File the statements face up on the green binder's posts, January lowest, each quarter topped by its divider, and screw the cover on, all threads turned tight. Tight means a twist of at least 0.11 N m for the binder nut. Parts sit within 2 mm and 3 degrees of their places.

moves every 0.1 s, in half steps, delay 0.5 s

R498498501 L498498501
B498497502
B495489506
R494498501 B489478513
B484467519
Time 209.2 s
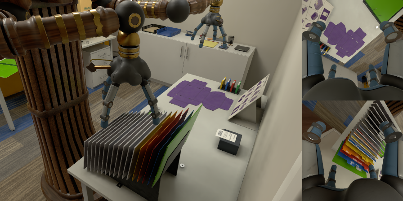C532 R488598398500600500558500582195t500390679i609500679m500609679r391500679e390541362 L598594592500600500442500419195t500610679i610500679m500390679r390500679e532538513

L485490494 B480458524
B477450528
B474445531
B473442533
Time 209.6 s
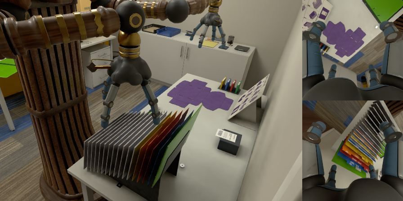C532 R487598399499600500556501583195t500390679i609500679m500609679r391500679e389541360 L593595595499600500444499417195t500610679i610500679m500390679r390500679e528538514

B474442534
R501500502 B475444533
B476448530
B478454527
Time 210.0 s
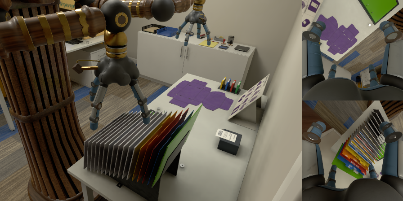C532 R476598395500600500549500587195t500390679i609500679m500609679r391500679e382541349 L565594599500600500451500413195t500610679i610500679m500390679r390500679e508538514

B482462523
B486471517
B491481511
B496492505
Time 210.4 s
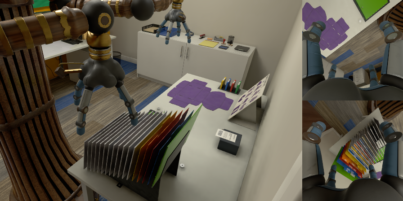C532 R466598391500600500540500592195t500390679i609500679m500609679r391500679e378541336 L535594603500600500460500408195t500610679i610500679m500390679r390500679e486538513

hold
hold
hold
hold
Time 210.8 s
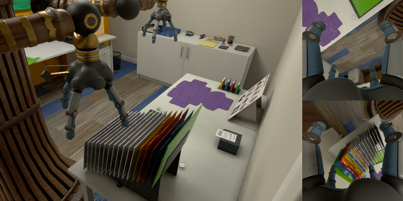C532 R460598387500600500535500594195t500390679i609500679m500609679r391500679e376541329 L517593603500600500465500406195t500610679i610500679m500390679r390500679e474538511

hold
hold
hold
hold
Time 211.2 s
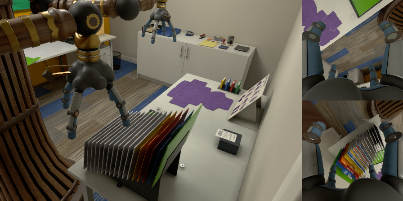C532 R462599389499600500535500594195t500390679i609500679m500609679r391500679e376541329 L518595605500600500465500406195t500610679i610500679m500390679r390500679e474538511

hold
R498502497493492495500t500502500i498500500m500498500r502500500 L519516505508498498500
R498504488485484490500t500508500i493500500m500492500r507500500 L539534508517496493500
R497506483479480487500t500512500i488500500m500488500r512500500 L559552510525494491500
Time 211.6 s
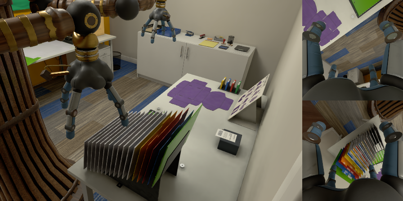C532 R461598388500600500535500594195t500390679i609500679m500609679r391500679e376541329 L517594604500600500465500406195t500610679i610500679m500390679r390500679e474538511

R498506480477478483500t500510500i489500500m500489500r511500500e498494501 L573560511531492489500e494572473
R501506481477476483500t500508500i489500500m500489500r511500500e488482495 L582566511533492486500e491576473
R501504481477476483500t500505500i489500500m500489500r511500500e486480496 L583566513534494483500e487582477
R500500484476476482500t500505500i489500500m500489500r511500500 L582560511532494480500e487580482
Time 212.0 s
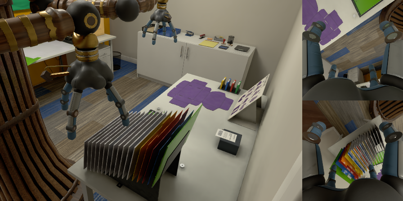C532 R461599387503600495529504596192t500394679i606500679m500606679r394500679e375540328 L522598605502600506466506406195t500610679i610500679m500390679r390500679e474542509

R501500486476476482500t500506500i489500500m500489500r511500500 L583552508529496474500e483578482
R502498487477476483500t500507500i489500500m500489500r511500500 L584546505529496470500e482576485
R503496489477474483500t500508500i489500500m500489500r511500500 L583544504529496470500e481574490
R505496488477474483500t500509500i489500500m500489500r511500500 L581540500525498467500
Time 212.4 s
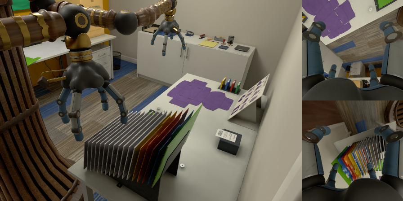C532 R462601382518596479513519597165t500406679i591500679m500591679r409500679e372536327 L540612609509595529474530408195t500610679i610500679m500390679r390500679e473557505

R506494490478476482500t500509500i489500500m500489500r511500500 L577534498522502467500
R505492493478476482500t500509500i488500500m500488500r512500500 L574530497520502466500
R505490493478474482500t500509500i488500500m500488500r512500500 L571526496518502462500e482558505
R506490494479472484500t500509500i488500500m500488500r512500500 L566524495515504462500e482554505
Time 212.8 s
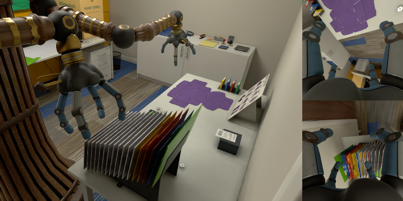C532 R464600378535588467498536593143t500415679i577500679m500577679r423500679e368533326 L559622611524584549486553416195t500610679i610500679m500390679r390500679e469573503

R506492494481472483500t500511500i487500500m500487500r513500500 L562520492513506463500e483554510
R508492493480474481500t500512500i487500500m500487500r513500500 L560516489513508463500e483552514
R508492493480474481500t500512500i487500500m500487500r513500500 L558512488511510462500
R508494493479472484500t500513500i487500500m500487500r513500500 L550512488508510461500
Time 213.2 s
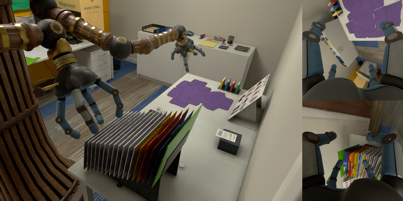C532 R467598376553576462487552585117t500427679i563500679m500563679r437500679e362531324 L577629611542568560501566425195t500610679i610500679m500390679r390500679e465586503

R509496492479472484500t500513499i487500499m500487499r513500499 L546512488506512462500
R508498491481472483500t500513499i487500499m500487499r513500499 L541510484504514463500
R508502486481472483500t500513500i487500500m500487500r513500500 L537508484503514464500
R509504483481472483500t500512500i488500500m500488500r512500500 L530506483503516464500
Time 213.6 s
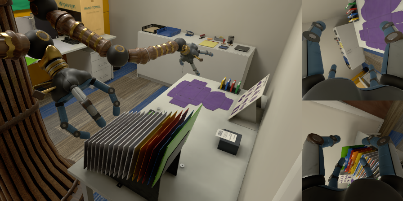C532 R469597374569563464478566572087t500441679i548500679m500548679r452500679e355531321 L591632609561549563516570430195t500610679i610500679m500390679r390500679e462596505

R509506483481472483500t500512500i495500500m500495500r505500500 L523508484500516463500
R507508484479472484500t500512500i495500500m500495500r505500500 L516514484496518465500
R505510484479470484500t500506500i498500499m500498499r502500499 L512514484495520466500
R499510487479470484500t500505497i488500495m500488495r512500495 L505520484494522469500
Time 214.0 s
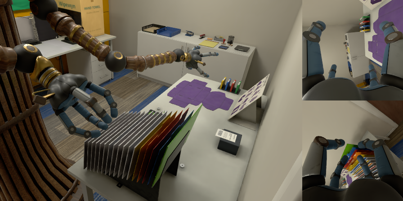C532 R473596372583549472473579555055t500458679i533500679m500532679r467500679e345534319 L602634605576528558529566430195t500610679i610500679m500390679r390500679e459605510

R497510490479472484500t500502500i499500500m500499500r502500500 L497522483493524472500
R493510495479472484500t500503499i497500499m500497499r503500499 L490524487490524474500
R490508499480472486500t500510495i488500493m500488493r512500493 L486528487489522476500
R486508503479472487500t500500501i503500501m500503501r497500501 L481528490485522478500
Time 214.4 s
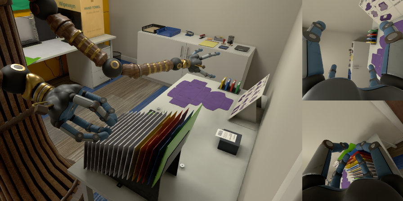C532 R475597369592535484472589536033t500472679i525500679m500525679r475500679e334540316 L607635601587509549536555425195t500610679i610500679m500390679r390500679e451620523

R481508511479470487500t500499500i500500501m500500501r500500501 L478530494483524482500
R478506517479470487500t500504498i494500497m500494497r506500497 L474530499478524485500
R475506521477472488500t500499501i505500502m500505502r495500502 L471528502473522488500
R473506525477472488500t500499501i501500500m500501500r499500500 L474520508471522493500
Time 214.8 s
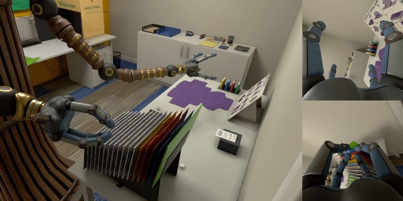C532 R474599368597523500477596515021t500477676i518500676m500517676r482500676e322549316 L606639598594494535534542416195t500610679i610500679m500390679r390500679e441632540

R472506527478472490500t500503499i495500498m500496498r504500498 L480514509470520501500
R470504528479474491500t500508496i488500494m500488494r512500494 L486506508472516507500
R470506528481476490500t500506497i491500495m500492495r509500495 L491500505475514509500
R470508528482476492500t500494504i512500505m500511505r489500505 L492494502476512511500
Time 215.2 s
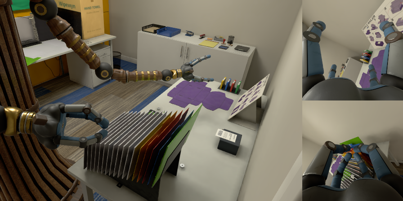C532 R470601372597515518485599494015t500480675i515500674m500514674r485500674e310560317 L601645597597488522524523406195t500610679i610500679m500390679r390500679e433638556

R470506528482478492500i513501506r487501506 L493494499478510515500
R470506528480478493500 L492496498482510517500
R466510533480476493500 L487496494481510520500
R461512536477474492500m500502501 L484496488481510523500
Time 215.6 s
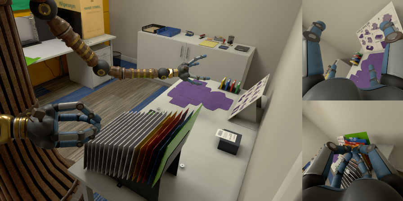C532 R464603379593513534496597475008t500484674i511499673m500511673r489499673e301573321 L599647597599495512512503401195t500610679i610500679m500390679r390500679e426639571

R457512538474472491500 L478496482481512527500
R456514536474472494500 L471496477481514531500
R455516535474472494500 L464498472483512535500
R454518533474472494500 L459498468485512534500
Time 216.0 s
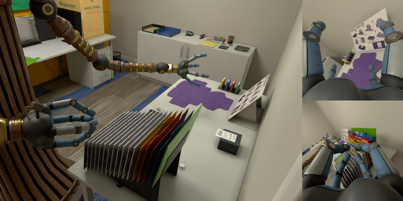C532 R457605386587514548506592461027t500476679i523500678m500523678r477500678e295583325 L597647597600508506507488401195t500610679i610500679m500390679r390500679e422634587

R455520530474472494500 L451496463487512535500
R456522527474474494500 L444494463488512536500
R455522526474474494500 L436492460491510537500
R454522524472474495500 L429490460494510538500e501448543
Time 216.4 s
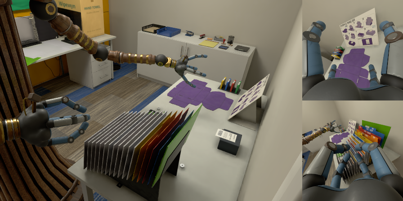C532 R447608395577520561521582446028t500476679i524500678m500524679r476500678e291589328 L591648592595529496504475403195t500610679i610500679m500390679r390500679e420624605

R455524521472474495500 L424486460497510539500e505446541
R455524518472474495500 L421482462498510538500e508448535
R457524513470476496500 L414480462499508539500e508450530
R459522509470476496500 L411478465503506537500e510450526
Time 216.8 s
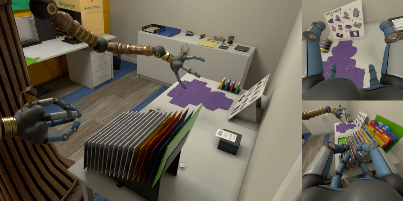C532 R437614401565530570536568437028t500476679i524500678m500524679r476500678e289588329 L578649584584552487505468405195t500610679i610500679m500390679r390500679e417615616

R460524507470476496500 L424480472504506532500
R461524504470478496500 L444482479503506526500
R465520504475482496500 L470486487
R471516502479484496500
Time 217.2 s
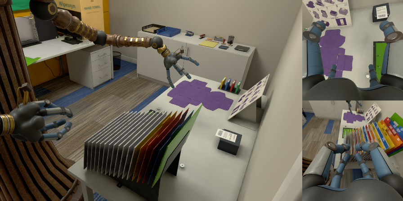C532 R427620405553544573551552431028t500476679i524500678m500524679r476500678e289581326 L560647575566573482509468406195t500610679i610500679m500390679r390500679e416605624

R483508503487490498500 L499494498499502503500
hold
hold
L499496498
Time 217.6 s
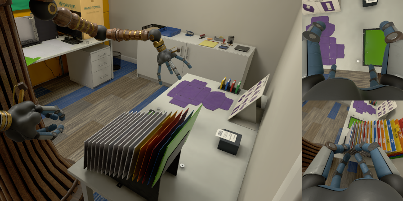C532 R419626406543557570564535431028t500476679i524500678m500524679r476500678e290573324 L547645571551584482512472405195t500610679i610500679m500390679r390500679e417599628

hold
hold
R495498498 L497496499
L497494499
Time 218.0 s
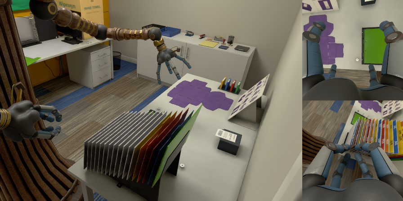C532 R417627407541561568567530432028t500476679i524500678m500524679r476500678e291570323 L547645571550584481511472405195t500610679i610500679m500390679r390500679e418598627

hold
hold
L497498499
hold
R496504500 L497502499
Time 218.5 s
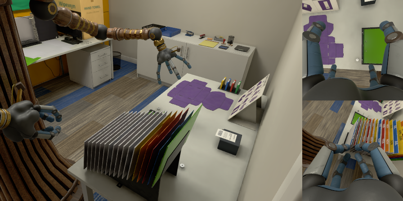C532 R417627406541561568567531432028t500476679i524500678m500524679r476500678e290570323 L547645571550584481511472405195t500610679i610500679m500390679r390500679e418598627

R496516500e505510497 L497514499e503514501
R498530501e507528496 L496530500e503532501
R498544501e506544499 L497544499e502544499
R498552501e504550500 L500552500e500548496
R497548499e503548501 L498548501e500546496
R497538499e504540500 L496536500e502540499
